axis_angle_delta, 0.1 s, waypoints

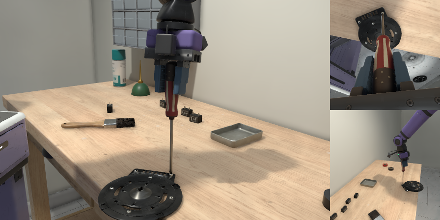R 773 82 201, -5 -19 -98, 96 -30 1, 27. Camera 836 -494 331, -12 95 -29, 99 13 1

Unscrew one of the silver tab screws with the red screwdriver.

position: 0.1 0.1 -0.3; rotation: 0.04 0.00 1.00 15.7; gripper: 1.8
